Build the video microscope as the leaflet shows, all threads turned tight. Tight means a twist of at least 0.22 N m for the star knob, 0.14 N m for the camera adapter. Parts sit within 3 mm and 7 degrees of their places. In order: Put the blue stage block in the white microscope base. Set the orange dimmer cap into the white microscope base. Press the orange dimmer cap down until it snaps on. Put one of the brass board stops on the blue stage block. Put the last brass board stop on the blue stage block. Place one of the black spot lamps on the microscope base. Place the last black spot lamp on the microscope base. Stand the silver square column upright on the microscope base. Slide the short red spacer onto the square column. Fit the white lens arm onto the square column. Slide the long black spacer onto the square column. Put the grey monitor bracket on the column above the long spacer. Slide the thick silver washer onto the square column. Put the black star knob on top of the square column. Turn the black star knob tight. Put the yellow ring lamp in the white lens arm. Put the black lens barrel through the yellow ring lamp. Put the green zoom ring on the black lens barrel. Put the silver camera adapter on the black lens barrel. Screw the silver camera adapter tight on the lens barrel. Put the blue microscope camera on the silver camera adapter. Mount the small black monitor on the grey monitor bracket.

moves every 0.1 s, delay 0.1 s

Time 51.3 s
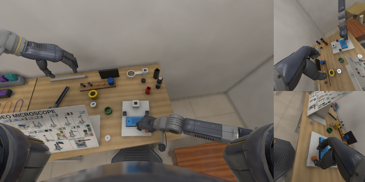C561 R513680289500600500405500531036t515521624i523572626m507572625r490540566l478539560e610605261 L429596326500600500407500464069t515495625i521411626m504411625r488410622l473411609e382587260 E500560

R496507500
R499508499
R500508499
R502510499
R502512499t501502500
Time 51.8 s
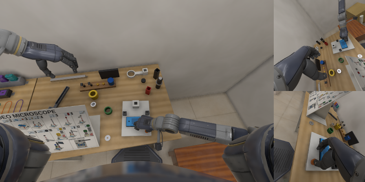C560 R510683289500600500405500531037t514520624i523572626m507572625r490540566l478539560e607608262 L429596326500600500407500464069t515495625i521411626m504411625r488410622l473411609e382587260 E500560

R503515500
R503517500
R504517499t502504501
Rt503505501
Rt503506501
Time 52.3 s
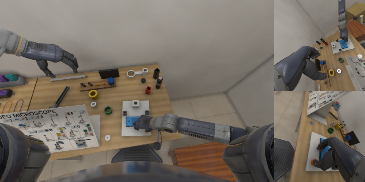C560 R510683290501600499405501531038t513519624i523572626m507572625r490540566l478539560e606609264 L429596326500600500407500464069t515495625i521411626m504411625r488410622l473411609e382587261 E500560

hold
R504515499t504506501
R504504499t504507501
R505492500e506496493
R507480502501502503500e510491490
R513471505501505502500t500498500e515485491
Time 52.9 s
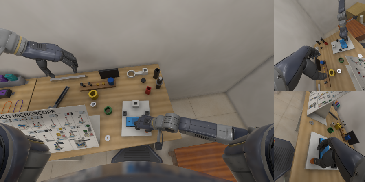C561 R511680289501600499405501532032t517526625i523572626m507572625r490540566l478539560e607608262 L429596326500600500407500464069t515495625i521411626m504411625r488410622l473411609e382587260 E500560

R526475510501510501500t498496500
R538482515501513501500t498496500
R543485519500515501500
R544486520500516500500
R544486520500516500500
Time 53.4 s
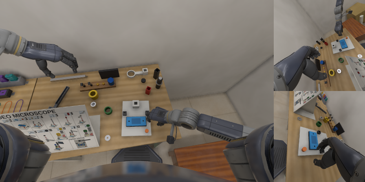C561 R528669298500600500414499552035t515522625i523572626m507572625r490540566l478539560e617597253 L429596326500600500407500464069t515495625i521411626m504411625r488410622l473411609e382587260 E500560

R544486520500515500500
R543486519501515500500
R541486518501515500500
R533488515500512500500
R524492511500509500500
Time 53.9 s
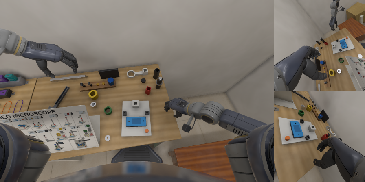C561 R551661308499600501432499574035t515522625i523572626m507572625r490540566l478539560e625582243 L429596326500600500407500464069t515495625i521411626m504411625r488410622l473411609e382587260 E500560

R513496506
hold
R500500499
hold
hold
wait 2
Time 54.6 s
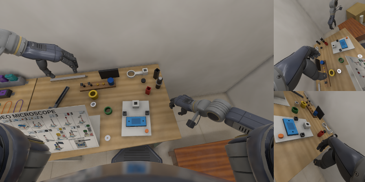C561 R556660311499600501437499577035t515522625i523572626m507572625r490540566l478539560e626578242 L429596326500600500407500464069t515495625i521411626m504411625r488410622l473411609e382587260 E500560

R500501499
hold
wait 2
B500502503
B501507513
B501515527
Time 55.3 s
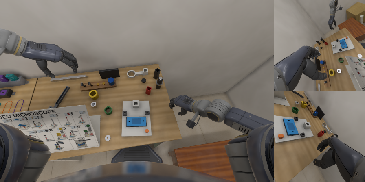C561 R556660311499600501437499577035t515522625i523572626m507572625r490540566l478539560e626578241 L429596326500600500407500464069t515495625i521411626m504411625r488410622l473411609e382587260 E500560

B501524540
B502531552
B502536561
B501539568
B501541572
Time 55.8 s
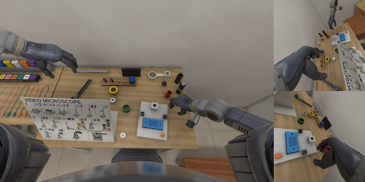C561 R555660311499600501437499577035t515522625i523572626m507572625r490540566l478539560e625579241 L428596326500600500407500464069t515495625i521411626m504411625r488410622l473411609e381587259 E500560

B501542574
B501541572
B501539567
B501534560
B501529550
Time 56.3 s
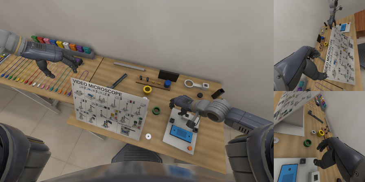C561 R556660310500600501437499577035t515522625i523572626m507572625r490540566l478539560e629578238 L429596326500600500407500464069t515495625i521411626m504411625r488410622l473411609e385587262 E500560

B501522539
B501515526
B501506512
hold
hold
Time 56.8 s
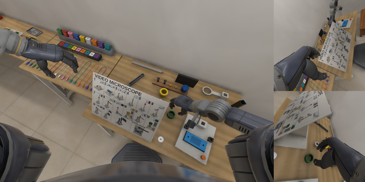C561 R557660311500600501437499577035t515522625i523572626m507572625r490540566l478539560e628578242 L430596326500600500407500464069t515495625i521411626m504411625r488410622l473411609e383587260 E500560

hold
hold
hold
R499499512500504500500
R502500526500508500500
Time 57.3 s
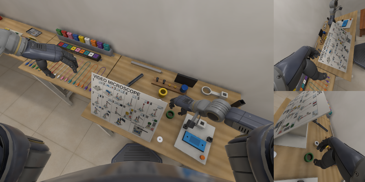C561 R556660311499600501437499578035t515522625i523572626m507572625r490540566l478539560e626578242 L429596326500600500407500464069t515495625i521411626m504411625r488410622l473411609e382587260 E500560

R504501537500511500500
R505501544501512500500
R505502547501513500500
R504504547501514500500
R504506547501514500500
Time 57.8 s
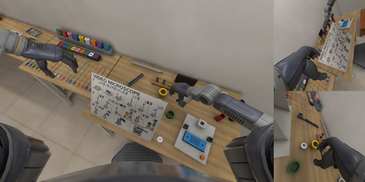C561 R558661331499600501453499588035t515522625i523572626m507572625r490540566l478539560e621590251 L429596326500600500407500464069t515495625i521411626m504411625r488410622l473411609e382587260 E500560

R504508546501514500500e482520530
R504510545501514500500e481517532
R505513545501513499500e479515532
R505516544501513499500e477514531
R503519539501512500500e476511528
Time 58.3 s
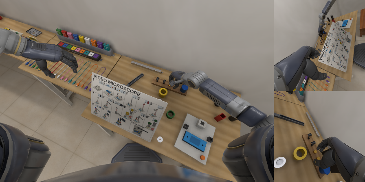C561 R560667359500600501480499598035t515522625i523572626m507572625r490540566l478539560e611600268 L429596326500600500407500464069t515495625i521411626m504411625r488410622l473411609e382587260 E500560

R502521524502507500500e482509518
R501520509
R501512502
hold
R501500499500501500500
